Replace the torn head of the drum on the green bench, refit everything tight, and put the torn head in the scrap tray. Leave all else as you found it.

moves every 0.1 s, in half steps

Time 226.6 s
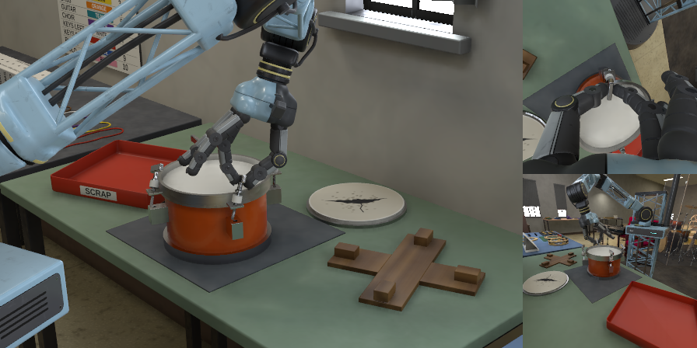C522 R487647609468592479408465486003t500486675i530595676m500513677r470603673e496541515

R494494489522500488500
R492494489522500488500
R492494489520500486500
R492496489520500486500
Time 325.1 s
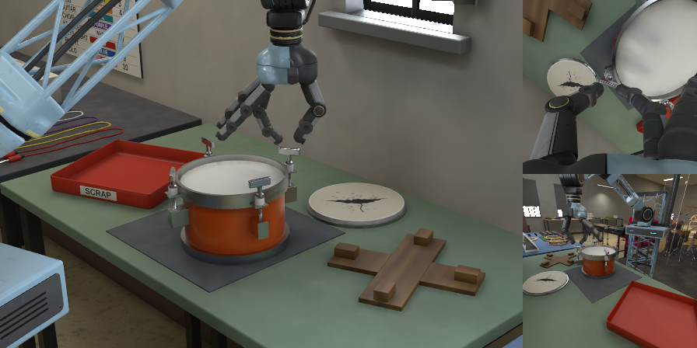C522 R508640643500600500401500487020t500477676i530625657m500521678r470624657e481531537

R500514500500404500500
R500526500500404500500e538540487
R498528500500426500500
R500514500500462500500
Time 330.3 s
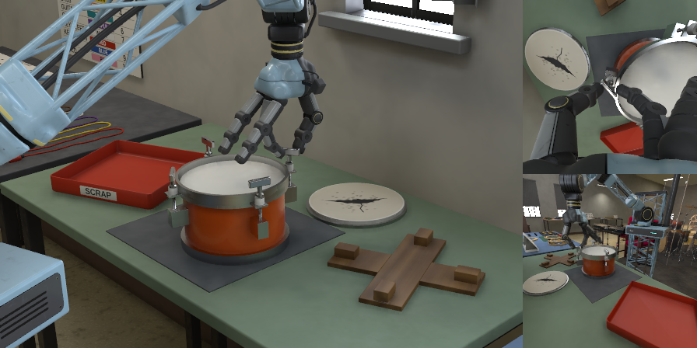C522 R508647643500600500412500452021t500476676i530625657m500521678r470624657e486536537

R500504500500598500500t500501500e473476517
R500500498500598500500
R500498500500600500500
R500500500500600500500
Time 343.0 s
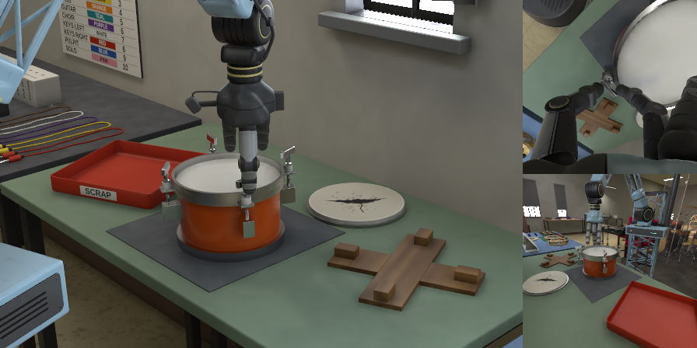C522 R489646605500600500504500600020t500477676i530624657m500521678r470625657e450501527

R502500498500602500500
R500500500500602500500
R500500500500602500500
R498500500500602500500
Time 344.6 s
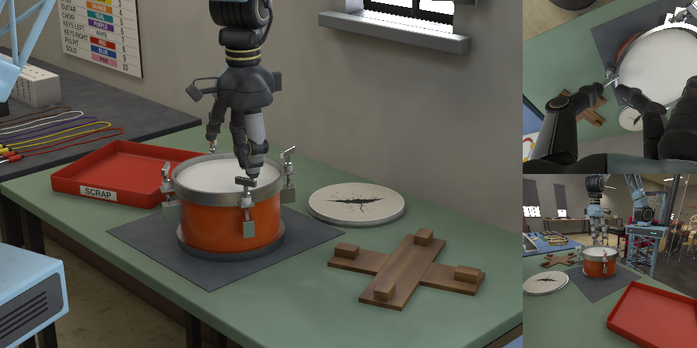C522 R489639605501600500458500591020t500477676i530624657m500520678r470625657e450499522

R502500500498398500500
R500500500498398500500
R500500500498398500500
R500502500500400502500
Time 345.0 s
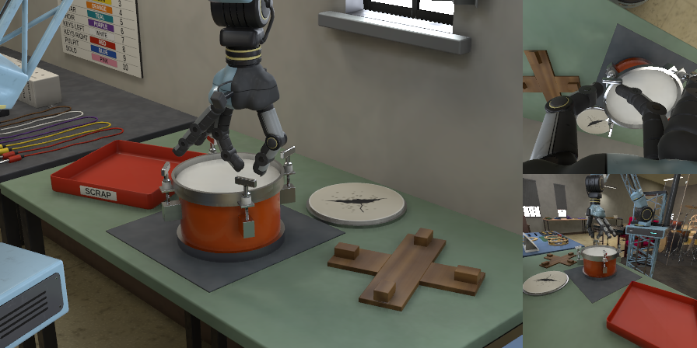C522 R489639605501600500409501541020t500477676i530624657m500520678r470625657e457502517

R500500500500398502500
R500500500500396500500e547526467
R500506500500394500500
R500522500500390500500
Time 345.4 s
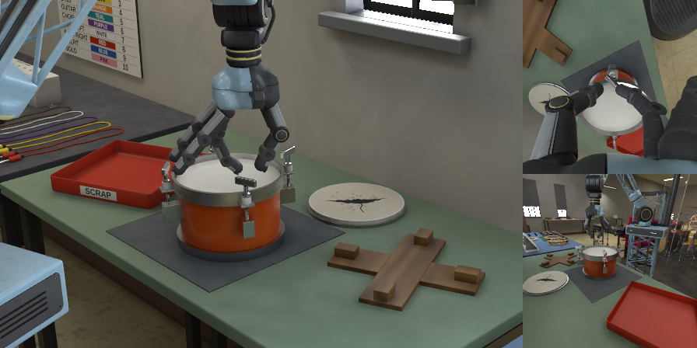C522 R489640605500600500405500470020t500477676i530624657m500520678r470625657e466508511

R502534500500420500500
R500536500500494500500
R500526500500564500500
R498512502500598500500
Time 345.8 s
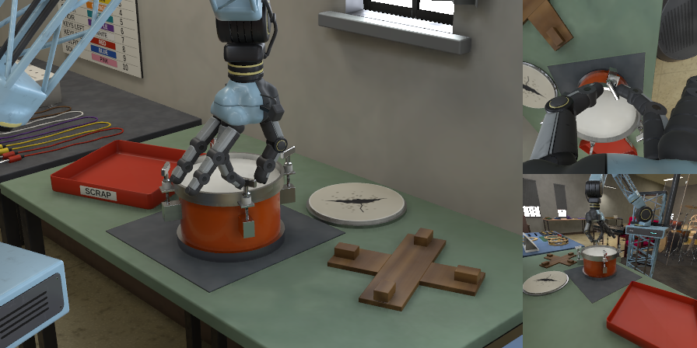C522 R489646605500600500410500457021t500477676i530624657m500521678r470625657e470511512

R500502502500606500500
R500500502500606500500m500499500
R500500502500604498500e460478528
R500500500500604498500m500498500
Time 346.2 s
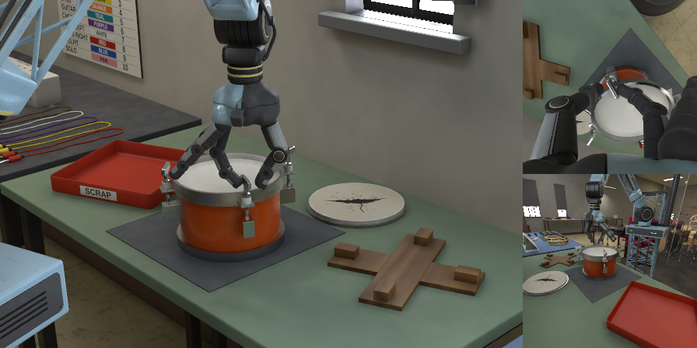C522 R489647605500600500404500528022t500477676i530624657m500522678r470625657e462506518

R500500500502604500500
R500498500502604500500
R500498500500602500500m500497499
R500498500500602500500
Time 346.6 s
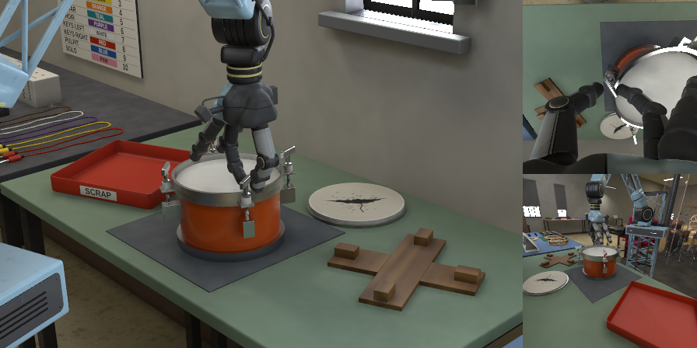C522 R489647605500600500439500579022t500477676i530624657m500522679r470625657e454502524

R500500500500602500500
R500500500500604500500
R500500500500604500500
R500500500500604500500
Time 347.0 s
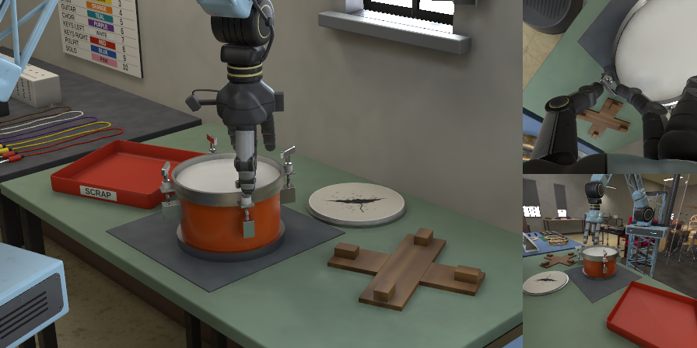C522 R489647605500600500516500599020t500477676i530624657m500520678r470625657e447500530

R500500498500602500500e475494519
R500500500500602500500
R500500500500602500500t500501500
R500500502502602500500
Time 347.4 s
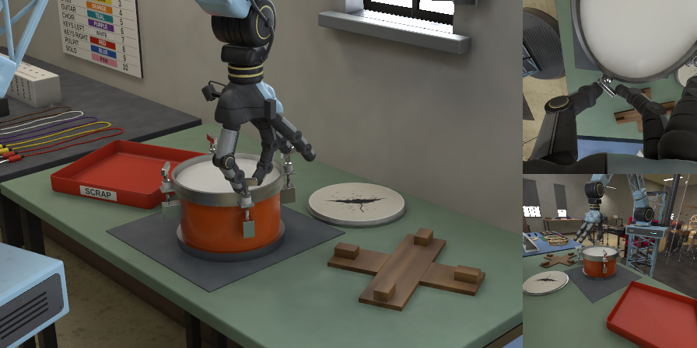C522 R490647605500600500577500564020t500476676i530624657m500520678r470625657e442499534

R498500502502576500500m500501500
R500500500500536500500t500502499
hold
Rt500502499
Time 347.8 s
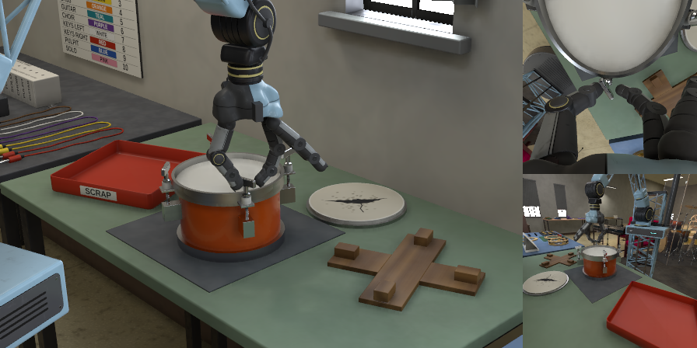C522 R489647605500600500594500535021t500476676i530624657m500520678r470625657e439499536

hold
R500496502500488500500
R500486502500456500500t500503499
R500474500500422500500
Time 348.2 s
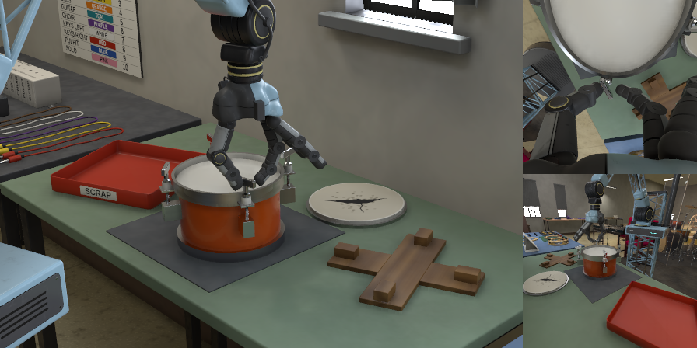C522 R489646606500600500589500546021t500476676i530624657m500520678r470625657e440499535

R500468498500404498500
R500468498500402500500
R500478500500402500500t500499500e520498468
R502490500498400500500e527504471
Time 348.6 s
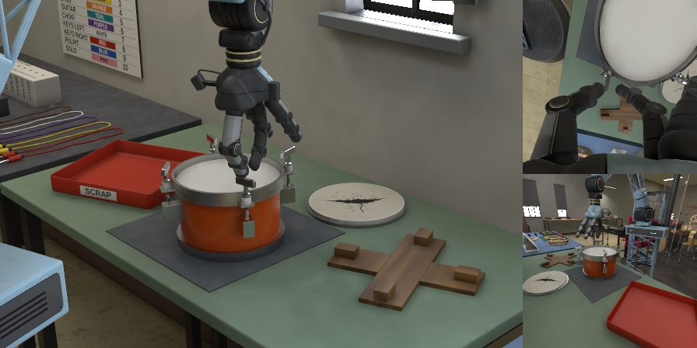C522 R489640605500600500549500587018t500479675i530624657m500520678r470625657e442497529

R500498498498398500500
R500500500500398500500
R500500500500398500500
R502502498500398500500
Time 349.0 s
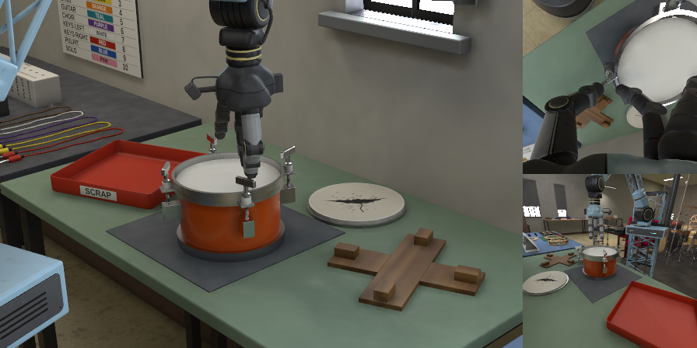C522 R489639605501600500471500596020t500477675i530624657m500520678r470625657e447499524

R500502500498398500500
R500500500498400500500e538514475
R500500500500400500500
R500500500500398500500
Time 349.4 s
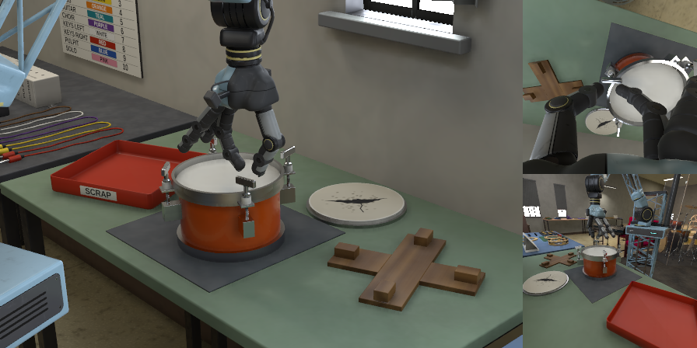C522 R489640605500600500421500561020t500477675i530624657m500520678r470625657e454501519

R500500500500398500500
R498500500498398500500
R500502500498398500500
R500508500500396500500
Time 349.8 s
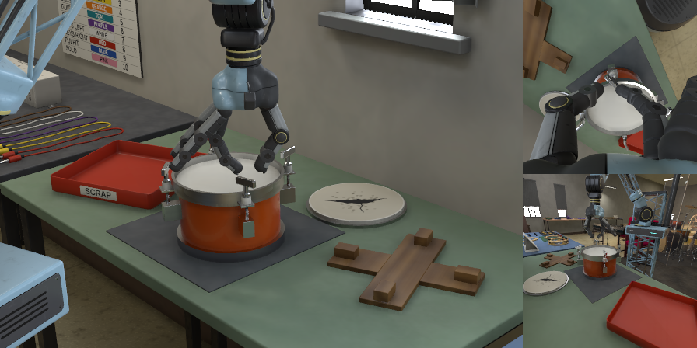C522 R489640605500600500400500494020t500477675i530624657m500520678r470625657e461505514

R500522500500394500500e562540472
R500534500500428500500e552538484
R502536500500502500500e516516511
R498526502500570500500
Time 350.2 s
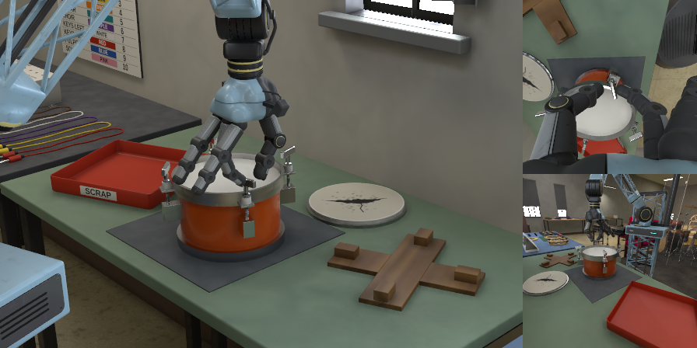C522 R490645605500600500417500444020t500477675i530624657m500521678r470625657e470511511

R496510501500600500500
R500502500502606500500
R502498500502604500500m500499500
R500498502500604500500
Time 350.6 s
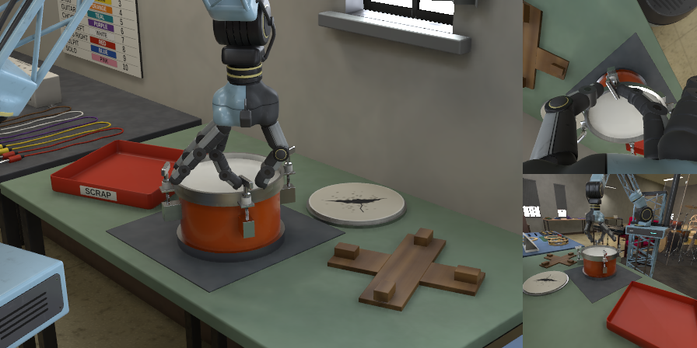C522 R489647605500600500400500503021t500477675i530624657m500522678r470625657e462506518

R500500502500604500500m500498500
R500500500500604500500
R500500500500602500500m500497500
R502498500500602500500
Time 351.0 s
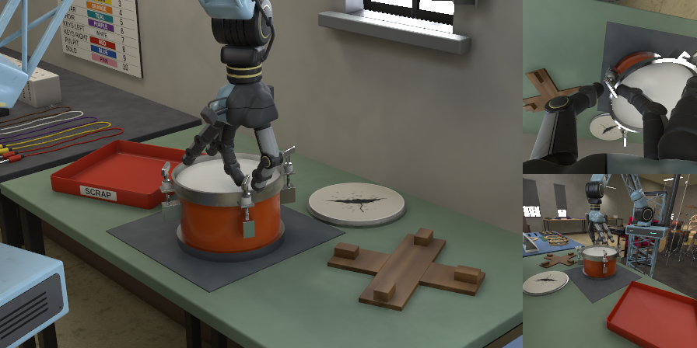C522 R489647605500600500427500568021t500477675i530624657m500522678r470625657e454503524

R502500500500604500500
R500500500500604500500m500498499e471490522
R500500500502604500500
R500500500500602500500
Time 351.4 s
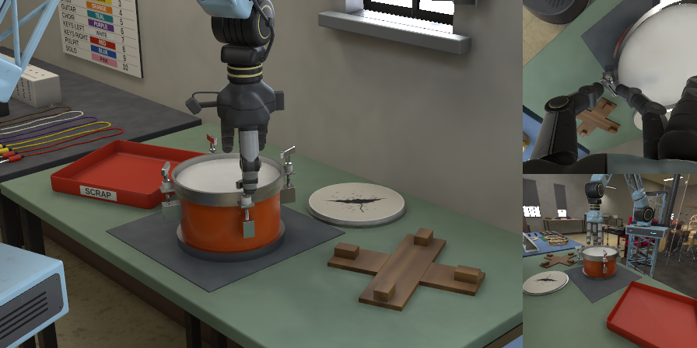C522 R489647605500600500500500600019t500477675i530624657m500520678r470625657e448501529

R500498498500602500500
R500498500500602500500
R500500500500604500500
R498500500500604500500
